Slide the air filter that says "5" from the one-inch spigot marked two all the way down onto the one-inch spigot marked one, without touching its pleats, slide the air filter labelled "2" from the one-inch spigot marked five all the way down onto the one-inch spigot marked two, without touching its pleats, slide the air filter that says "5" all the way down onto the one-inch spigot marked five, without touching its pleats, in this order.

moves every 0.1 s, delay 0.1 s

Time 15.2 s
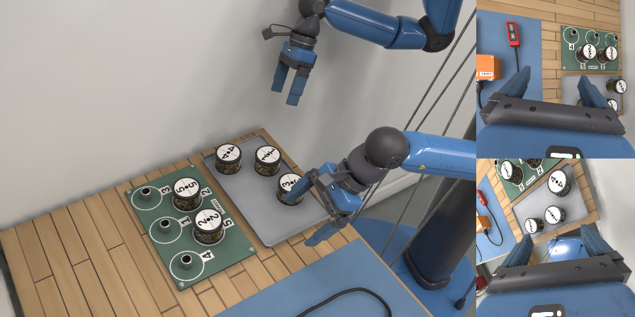C547 R537704495475588459471533590094e629670521 L538703399443582490465486593094e649671418

hold
B502501503
B509503509
B517507518
B524510526
B529512532
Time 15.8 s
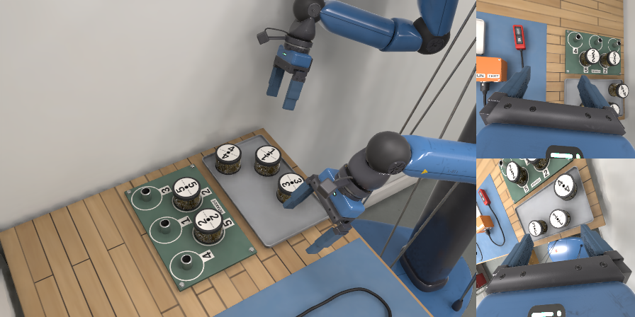C547 R531703486477588458467534588094e622670516 L538703389443581487460486591094e647671413

B533514536
B534515537
B533514535
B529512532
B524510527
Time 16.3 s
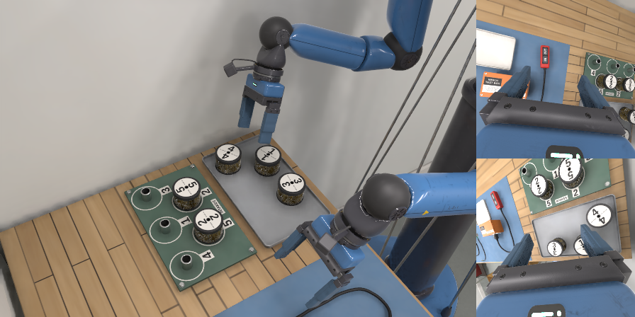C547 R515704456483588456455533583094e601670499 L534704361446582480448486584094e640671401

B517507520
B510504511
hold
hold
hold
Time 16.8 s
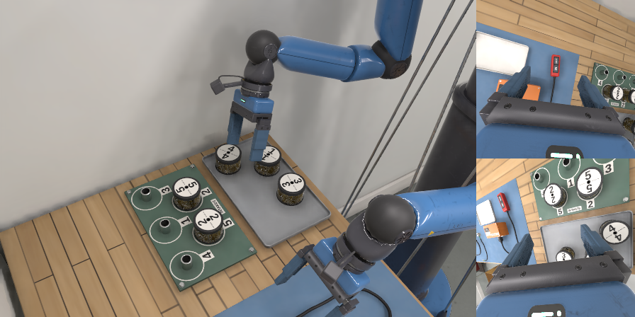C547 R512704447485588455452533581094e596670494 L535703354447582478445486582094e639671397

hold
hold
hold
R491506499503499500500
R483512500506498500500
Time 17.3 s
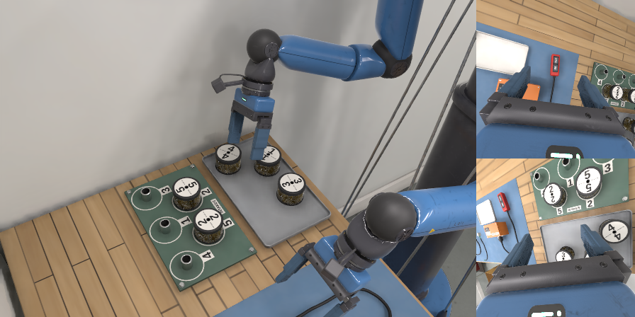C547 R510705448485589456452532581094e595671493 L535703354447582478445486582094e638671397

R472518500509497500500
R463524499512495501500
R458527499514495501500
R458527499514495501500
R459526499514495501500
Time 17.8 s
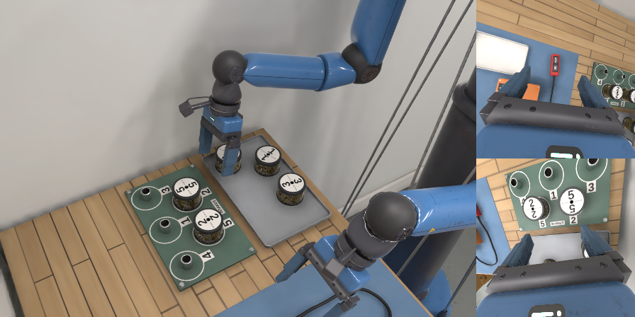C547 R491718448488596476445514582094e573671487 L535703354447582478445486582094e639671397

R463523499513495501500
R472517499509497501500
R482511500506498501500
R491505501
R498501500501500501500
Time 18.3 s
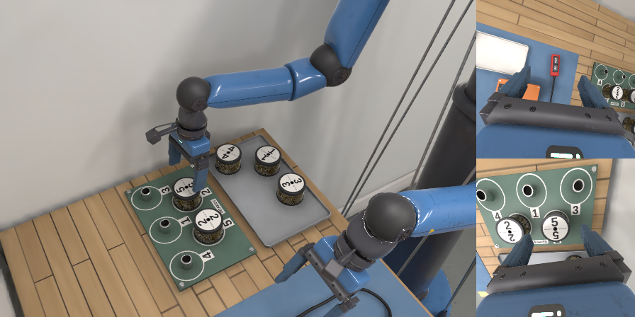C547 R477727448488599490440501580094e559668481 L535703354447582478445486582094e638671397

hold
R501499500
R500500500500500500497
R500505500502500498500
R501509500504499496493
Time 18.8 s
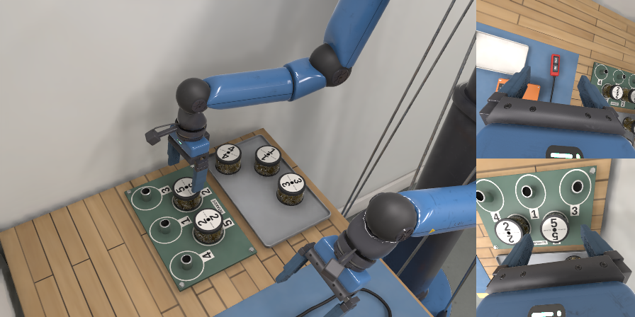C547 R477728448489599492440500580094e558667481 L535703354447582478445486582094e639671397

R502512499505499494500
R502514498505500493492
R501513499504500494500
R501512500503499497500
R501511500501500499500
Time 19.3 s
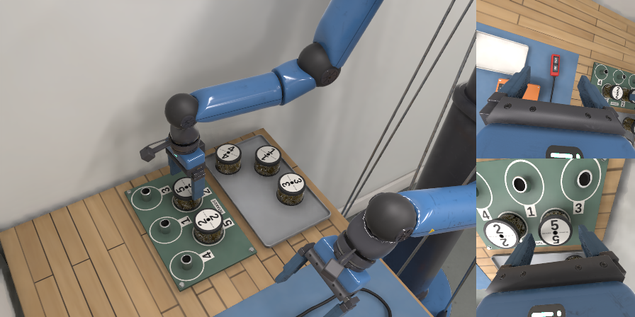C547 R478735447499600500439500579086e552665477 L535703354447582478445486582094e638671397

R501510500
R500506500500500500500
hold
hold
R500500500500500500474
hold
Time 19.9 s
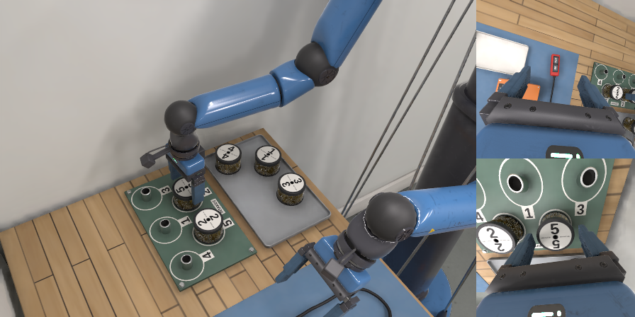C547 R478738447500600500439500579086e551664477 L535703354447582478445486582094e638671397

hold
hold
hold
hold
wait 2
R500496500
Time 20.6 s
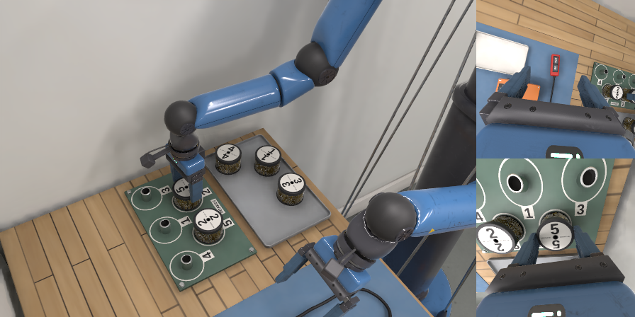C547 R478738447500600500439500579069e551664477 L535703354447582478445486582094e638671397

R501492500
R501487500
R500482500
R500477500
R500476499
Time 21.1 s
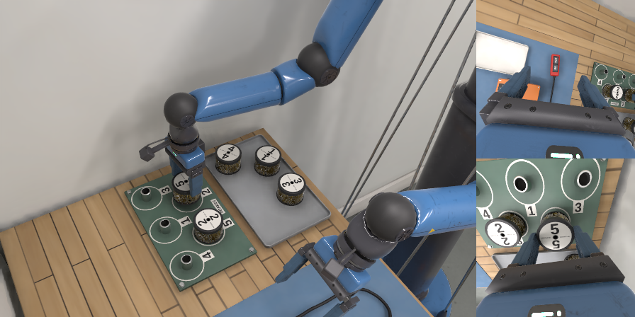C547 R478730447499600500439500579069e552665478 L535703354447582478445486582094e638671397

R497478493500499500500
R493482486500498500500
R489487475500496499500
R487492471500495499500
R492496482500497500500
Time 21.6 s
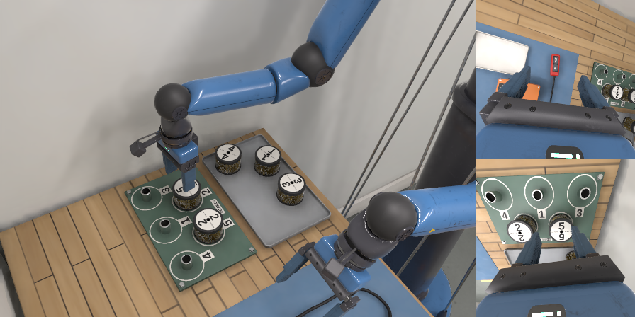C547 R474721437500600500435500576060e545661472 L535703354447582478445486582094e639671397

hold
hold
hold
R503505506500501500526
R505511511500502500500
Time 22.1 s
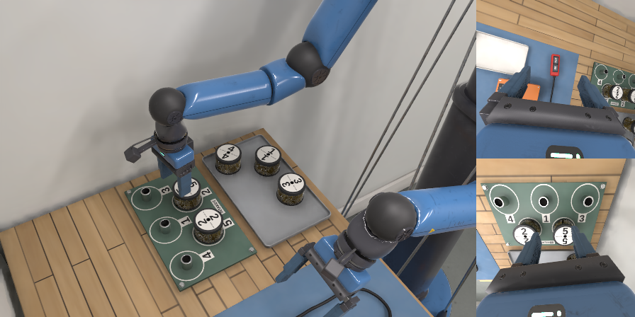C547 R474722437500600500435500576060e545661472 L535703354447582478445486582094e639671397

R507517516500503500500
R508520519500503500500
R509521519500503500500
R507518516500503500500
R504515510
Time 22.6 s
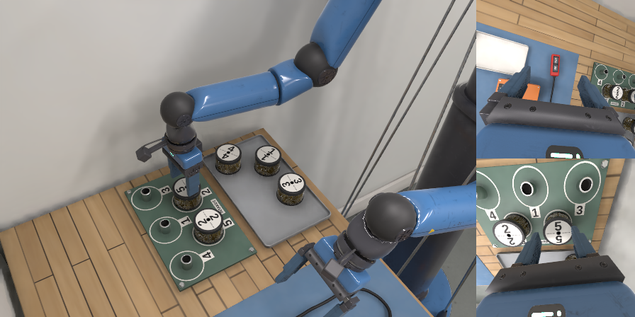C547 R478732446500600500439500579063e551665477 L535703354447582478445486582094e638671397

R502513503
R501512501
R500510500
R500506500
hold
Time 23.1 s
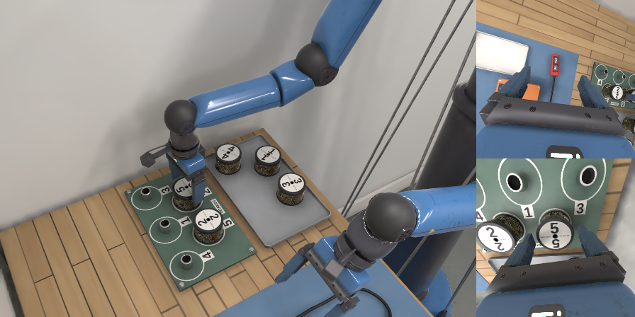C547 R478738447500600500439500580086e551664477 L535703354447582478445486582094e638671397

hold
R501499500500500500474
hold
R500500500
hold
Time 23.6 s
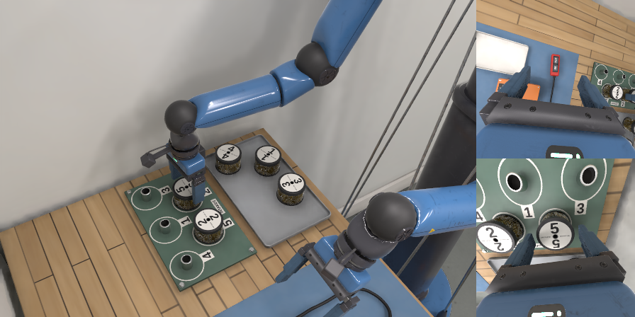C547 R478738447500600500439500580085e551665477 L535703354447582478445486582094e638671397

hold
hold
hold
hold
R500496500
R500492500
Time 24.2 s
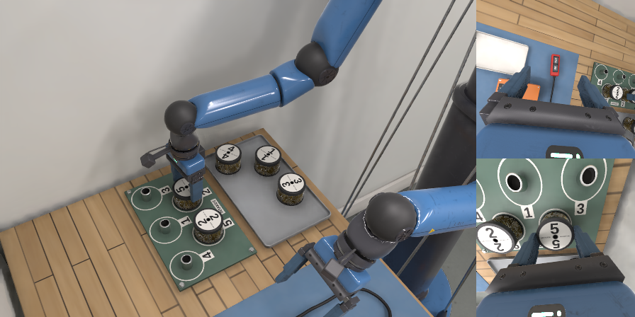C547 R478737447500600500439500580069e551665477 L535703354447582478445486582094e638671397

R501487500
R501482500
R500478500
R500475499
R497478494500499500500
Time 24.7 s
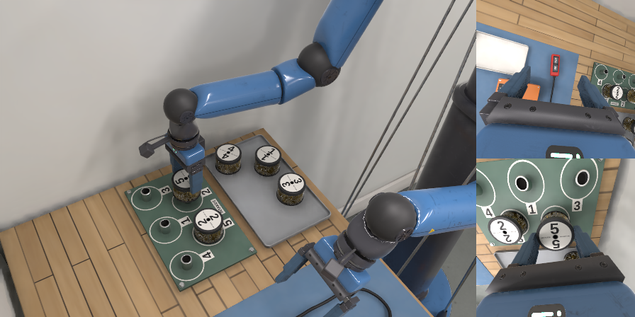C547 R478727447500600500439500580069e552665478 L535703354447582478445486582094e638671397

R493482486500498500500
R488487475500496500500
R484492466500494500500
R483499462500494500500
R483505464500495500500
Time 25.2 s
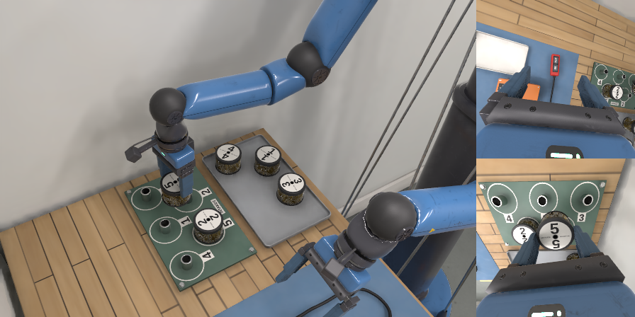C547 R471722433500600500433500574069e542659469 L535703354447582478445486582094e639671397

R487511473499496500500
R492514482499497501500
R496515492
R499512498
R501506500
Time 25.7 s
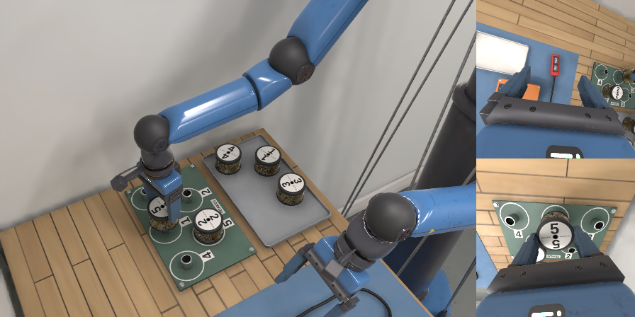C547 R467729424500600500430500571069e535652463 L535703354447582478445486582094e638671397

hold
R500500500
hold
hold
hold
R500502500
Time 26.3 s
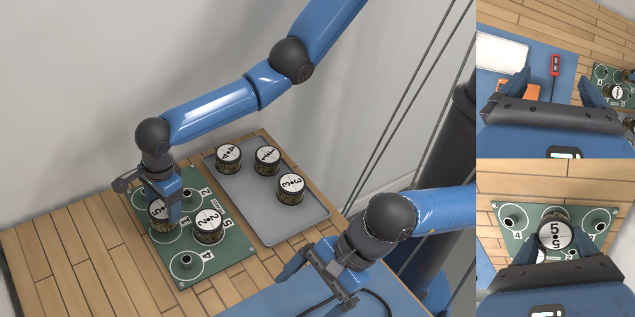C547 R467729424500600500430500571069e535652463 L535703354447582478445486582094e638671397

R500504500
R500505500
R500505500
R501505500
R500505500
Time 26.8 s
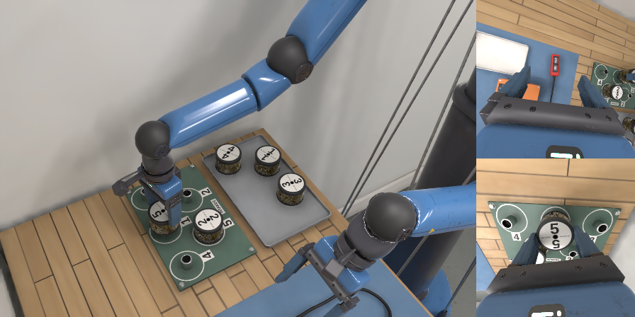C547 R467732424500600500430500571069e534652462 L535703354447582478445486582094e638671397

R500505501
R500505501
R500505500
R500505500
R500505500
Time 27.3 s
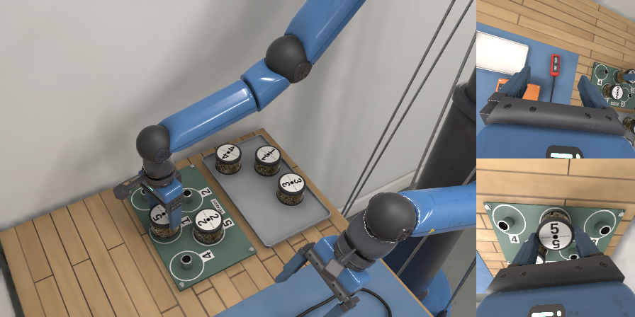C547 R467735424500600500430500571069e533651462 L535703354447582478445486582094e638671397

R500505500
R500505500
R500505500
R500504500
R500502500
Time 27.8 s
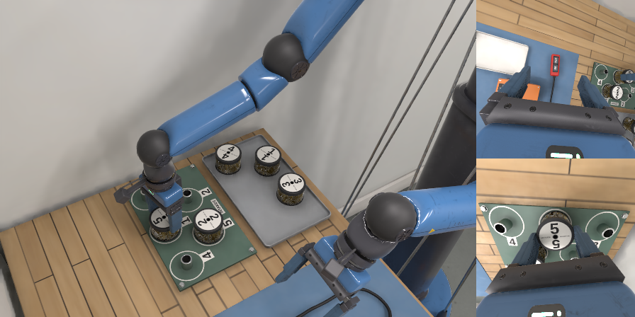C547 R467738424500600500430500571069e531649461 L535703354447582478445486582094e638671397

hold
hold
R500501500500500500510
R501500500500500500518
hold
R500499500
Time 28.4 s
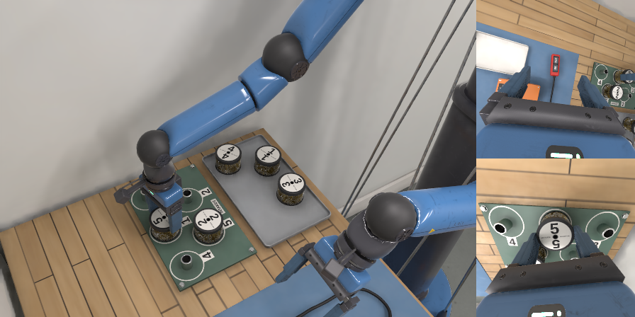C547 R467738424500600500430500571069e531649461 L535703354447582478445486582094e638671397

hold
hold
hold
hold
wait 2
R500496500
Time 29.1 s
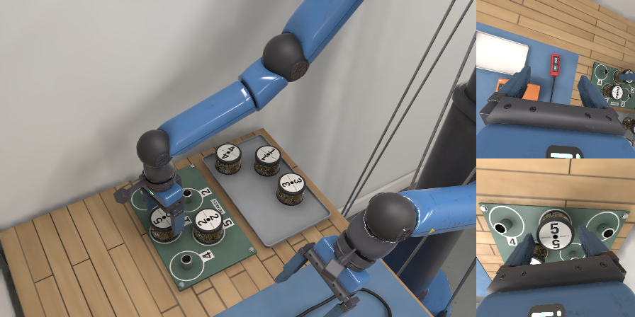C547 R467738424500600500430500571087e531649461 L535703354447582478445486582094e638671397

R501492500
R501487500
R502484500
R507484500500499500500
R516487500500497499500
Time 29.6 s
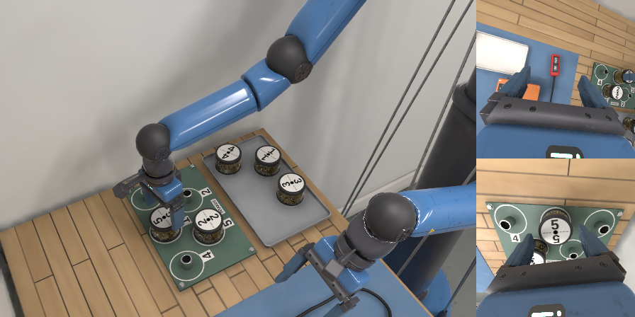C547 R467732424500600500430500571087e536653463 L535703354447582478445486582094e638671397

R527490500500496499500
R537494499500495500500
R542500499500494500500
R540505500500495500500
R531510500500496500500
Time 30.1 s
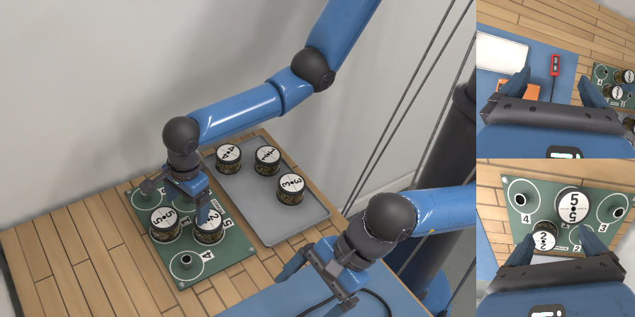C547 R485728423500600500424500565087e553663469 L535703354447582478445486582094e638671397

R520514500500497499500
R510516499
R503517500
R500513500500500500500
R500508500
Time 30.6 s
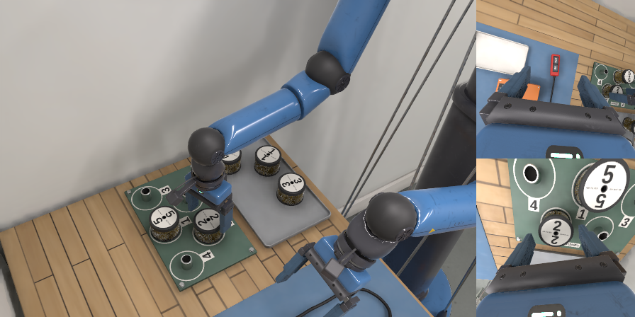C547 R492736423500600500422501562087e556665470 L535703354447582478445486582094e638671397

R500504500
R500501500
hold
hold
R500500500500500500473
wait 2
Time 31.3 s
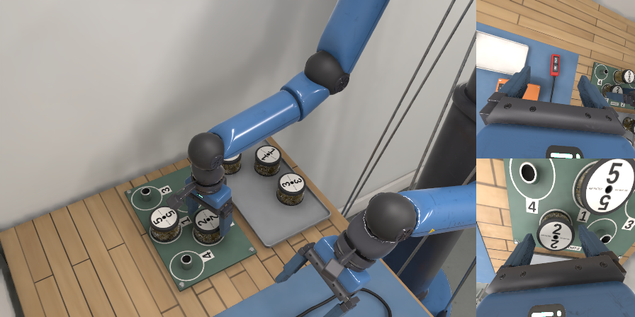C547 R492738423500600500422500562087e556665470 L535703354447582478445486582094e638671397

hold
hold
hold
R500499500
R500496501
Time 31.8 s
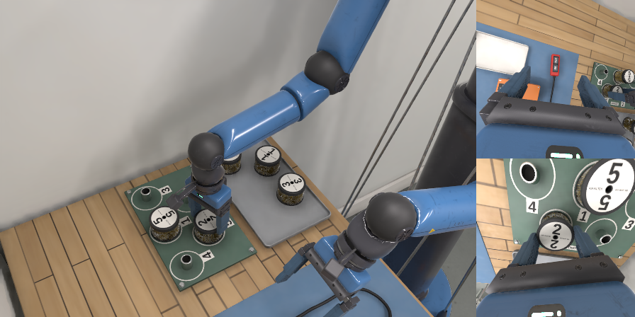C547 R492738423500600500422500562069e556665470 L535703354447582478445486582094e638671397

R500492501
R500487500
R500482500
R500478500
R499476501
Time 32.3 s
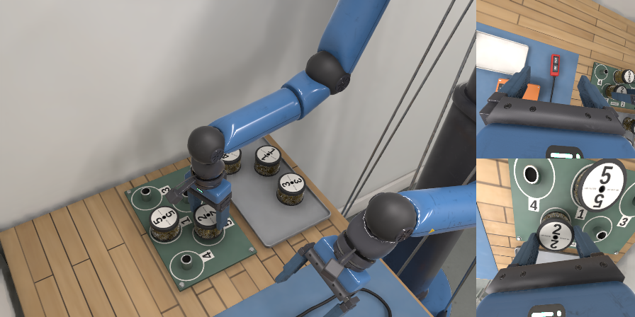C547 R492731423500600499422500562069e557665471 L535703354447582478445486582094e638671397

R496478507500502500500
R491481514500504500500
R484487525500507500500
R478493534501510500500
R476500538500512500500
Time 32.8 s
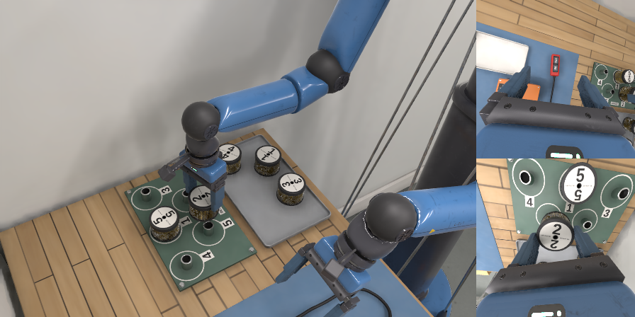C547 R487721432500600499427500568069e555665474 L535703354447582478445486582094e638671397

R477506537500511500500
R483511528500508500500
R489515518501506500500
R495515509
R498512502
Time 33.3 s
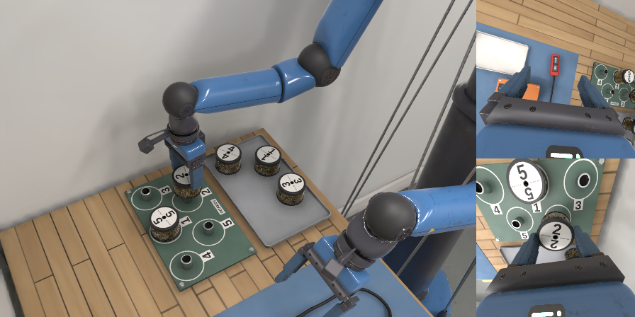C547 R478727447501600500439501579069e551665478 L535703354447582478445486582094e639671397

R500506500
hold
hold
hold
R501500500
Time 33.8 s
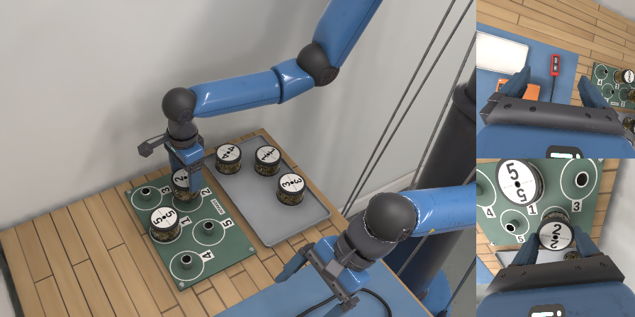C547 R478729447500600500439500579069e552665477 L535703354447582478445486582094e638671397

R500502500
R500504499
R500505499
R500505500
R500505501
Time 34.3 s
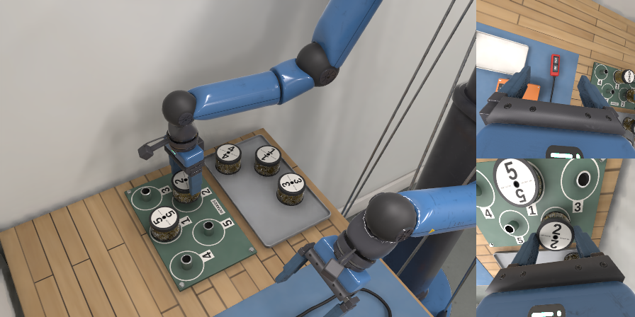C547 R478732447500600500439500579069e551665477 L535703354447582478445486582094e638671397

R500505500
R500505500
R500505500
R500505500
R500505500
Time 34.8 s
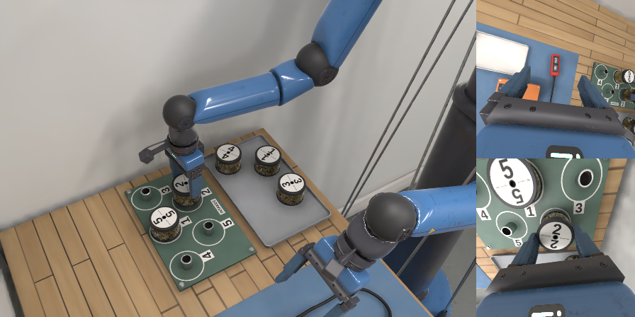C547 R478735447500600500439500579069e551664477 L535703354447582478445486582094e638671397

R500505500
R500505500
R500505500
R500505500
R500504500
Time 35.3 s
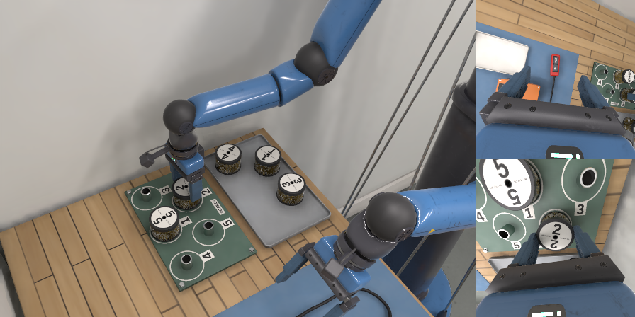C547 R478738447500600500439500579069e550664477 L535703354447582478445486582094e638671397

R500502500
hold
hold
R500501500500500500510
R500500500500500500517
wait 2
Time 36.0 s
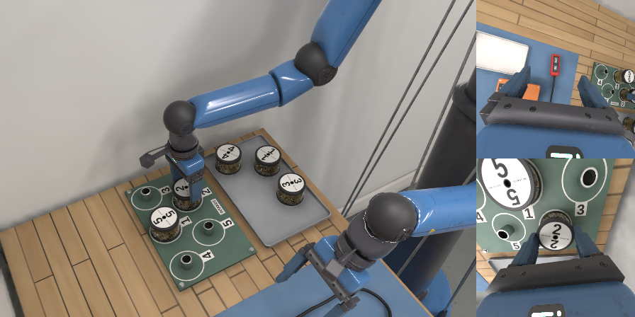C547 R478738447500600500439500579069e550664477 L535703354447582478445486582094e639671397

hold
hold
hold
R501499501
R501495501
R500491500
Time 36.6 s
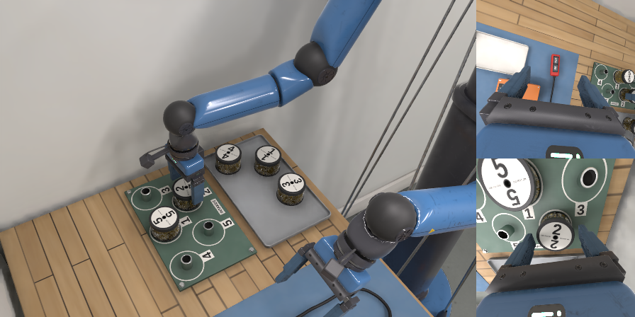C547 R478738447500600500439500579086e551664477 L535703354447582478445486582094e638671397

R500487500
R500484499
R497485493500499500500
R494487486500498500500
R489490476500496500500
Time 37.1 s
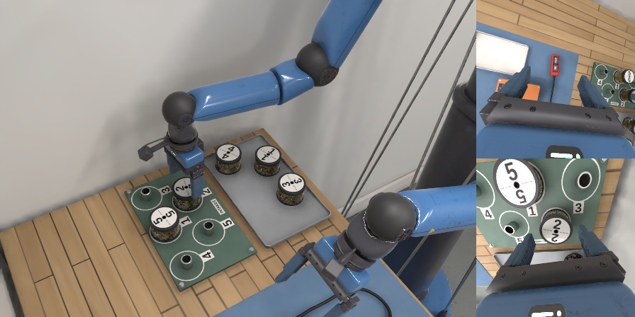C547 R477730445500600500438500579086e549664476 L535703354447582478445486582094e638671397

R484494467500495500500
R482499463500494500500
R483505464500494500500
R488509472500496500500
R492511481500498501500
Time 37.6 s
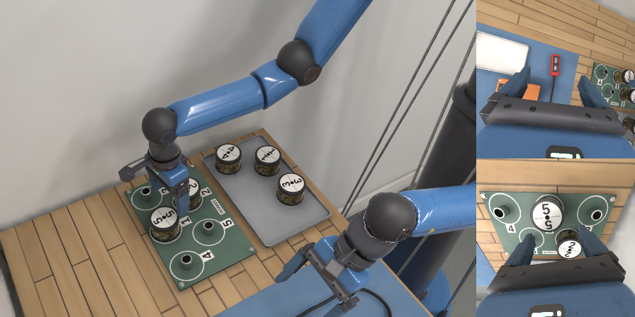C547 R468730427501600500431500572086e535653464 L535703354447582478445486582094e638671397

R496514492499499501500
R499515498
R500512500
R500508500500500500500
R500504500
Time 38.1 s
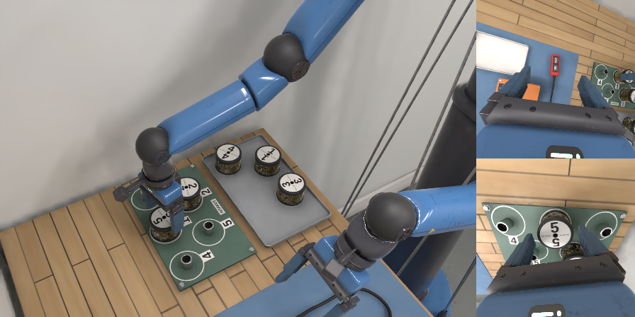C547 R467737424500600500430500571086e531649461 L535703354447582478445486582094e639671397

R500501500
hold
hold
R500500500500500500474
R500500500
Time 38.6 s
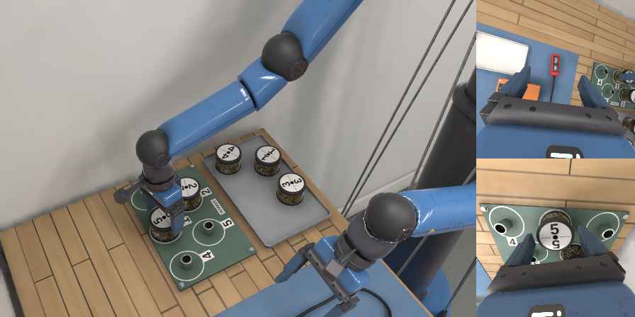C547 R467738424500600500430500571086e531649461 L535703354447582478445486582094e638671397

hold
hold
hold
hold
R501499500
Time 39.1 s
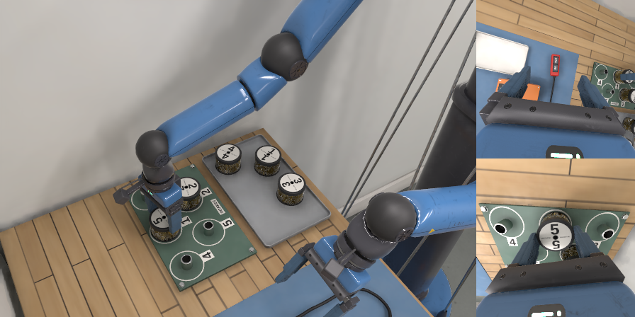C547 R467738424500600500430500571069e531649461 L535703354447582478445486582094e638671397

R500496500
R500492500
R500487500
R501482500
R501478500
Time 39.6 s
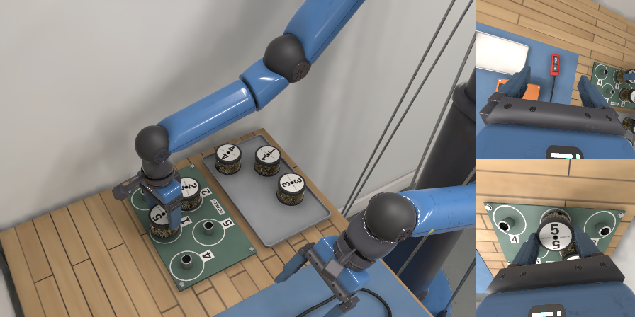C547 R467733424500600500430500571069e533651462 L535703354447582478445486582094e638671397

R501476500
R507478500500499500500
R516482500500498500500
R528487500500496500500
R537492500500495500500
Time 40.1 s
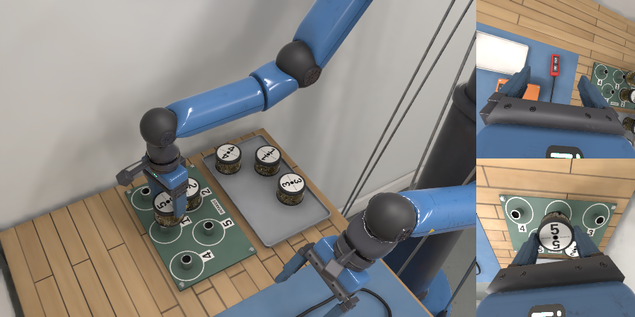C547 R474722424499600500427500569069e542658466 L535703354447582478445486582094e638671397

R541500500500494499500
R540507499500495499500
R531513499500496499500
R520516500500497500500
R509515499
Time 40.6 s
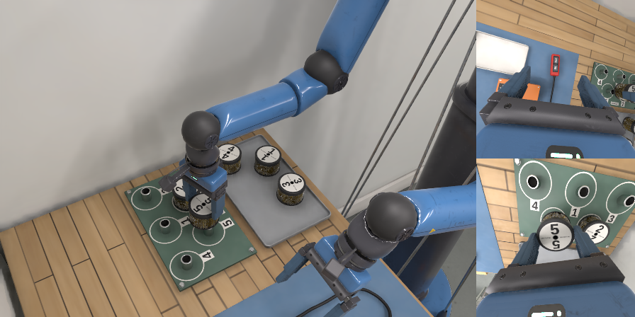C547 R492726423500600500422500562069e556665471 L535703354447582478445486582094e638671397

R503513500
R500507500
hold
hold
hold
hold
